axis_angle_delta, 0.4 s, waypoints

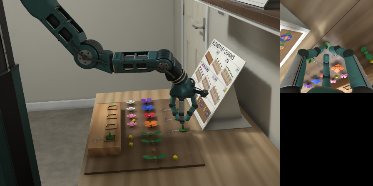R 609 70 62, 0 0 -100, -86 -50 0, 17, tips 0 -16 153, 15 8 153, -14 8 153. Base. Camera 707 -1031 592, -21 91 -36, 98 21 -5

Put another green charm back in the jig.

position: 0.0 -0.1 -2.9; rotation: 0.03 -0.10 -0.99 0.5; thumb: 0.0 0.0 0.0; index: 0.0 0.1 0.0; middle: 0.0 0.0 0.0
